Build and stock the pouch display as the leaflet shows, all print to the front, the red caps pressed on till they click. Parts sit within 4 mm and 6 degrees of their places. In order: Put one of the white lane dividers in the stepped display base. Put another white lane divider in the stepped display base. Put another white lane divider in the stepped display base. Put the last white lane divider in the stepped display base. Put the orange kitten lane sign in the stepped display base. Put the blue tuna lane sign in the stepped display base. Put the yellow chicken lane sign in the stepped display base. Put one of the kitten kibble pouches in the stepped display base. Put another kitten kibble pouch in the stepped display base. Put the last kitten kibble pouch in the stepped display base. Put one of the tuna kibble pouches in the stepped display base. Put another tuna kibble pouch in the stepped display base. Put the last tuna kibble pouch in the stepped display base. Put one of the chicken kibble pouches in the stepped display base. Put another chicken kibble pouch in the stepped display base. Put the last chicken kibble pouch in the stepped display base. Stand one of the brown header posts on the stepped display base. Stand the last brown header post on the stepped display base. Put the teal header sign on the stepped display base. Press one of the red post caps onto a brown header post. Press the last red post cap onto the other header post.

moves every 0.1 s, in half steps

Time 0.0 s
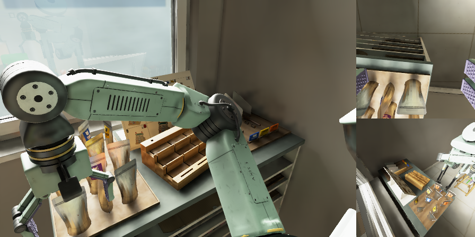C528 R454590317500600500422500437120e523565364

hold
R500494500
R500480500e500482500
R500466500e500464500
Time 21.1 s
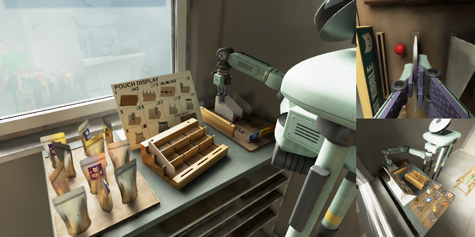C528 R559623527499600500583501555003e619585463

hold
hold
hold
hold
R500490500
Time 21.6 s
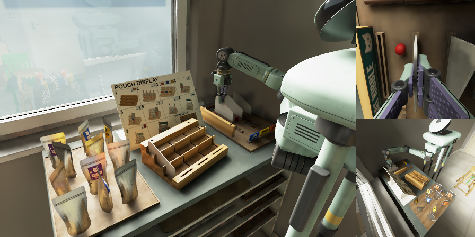C528 R559623527499600500583501555003e619585463

R500480500
R500466500
R496456495
R483442475500498500500
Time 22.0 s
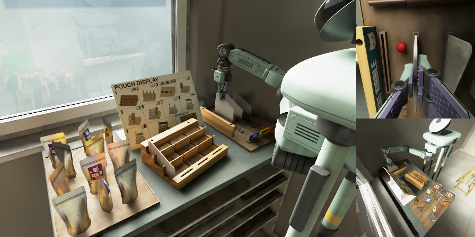C528 R558617526499600500583501555003e617582463

R470436453501496498500e492460494
R456442431500496497500e497464490
R447454420498496499500e499474492
R442464410499494502500e499482494
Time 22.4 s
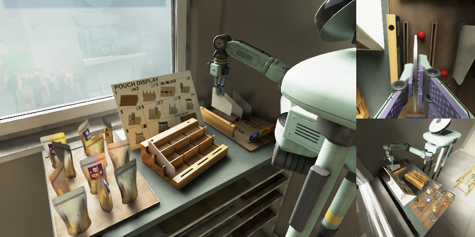C528 R550605514500600500582500557003e617576462

R442468410499494502500e495482496
R443472409497494500500e490482497
R438474408497494500500e484480498
R438478405498494499500e477482501
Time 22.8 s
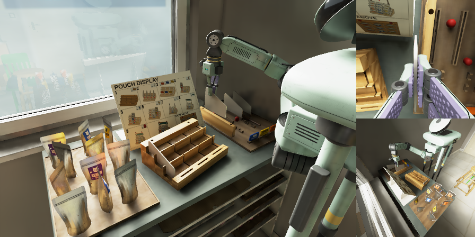C528 R539600496500600500579500561003e615572461

R438478405500494500500e472480502
R438480408499494502500e469480502
R438480408499494502500e464476501
R438482405497494500500e457476501
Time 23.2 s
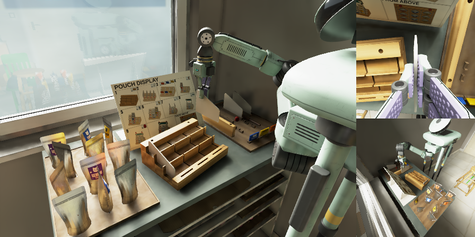C528 R526595476500600501577500564003e609567461

R440482406498494499500e456476500
R440484406499494502500e450474498
R438484405499494502500e445474497
R438488408e441474496
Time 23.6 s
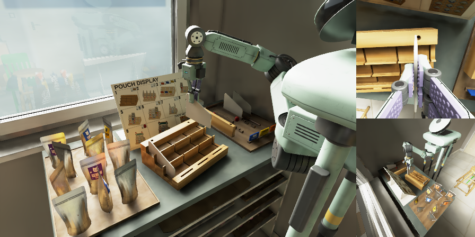C528 R514592457500600500574500567003e599562460

R438490408500496500500e438474494
R440496406500494500500e434476492
R441502408500494500500e427494499
R447516420497496500500e428516507
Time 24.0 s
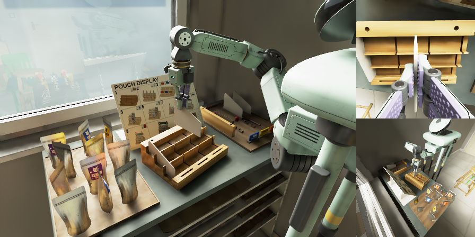C528 R502591438501600501572499570003e585557459

R458528439499496502500
R474534464
R491528486
R500518497
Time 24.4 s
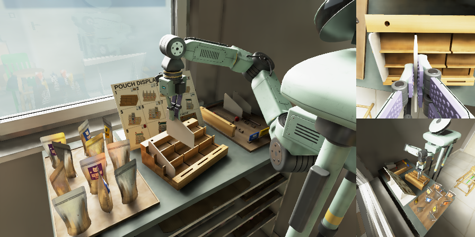C528 R496597429500600501570499571003e577560460

hold
hold
hold
R500504500
R500508500497502500500
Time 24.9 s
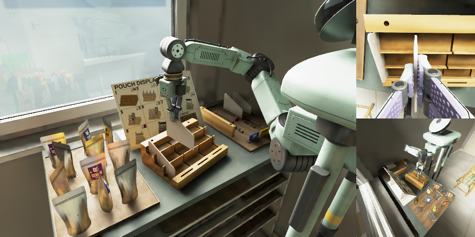C528 R496598429500600501571500571003e578561460

R500516500
R500522500
R499532502e505510506
R499540502e504514508
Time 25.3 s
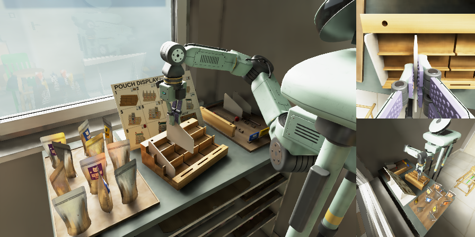C528 R496603429500600499571501570003e578563462

R499548502e506518509
R499548502
R499548502
R499546502
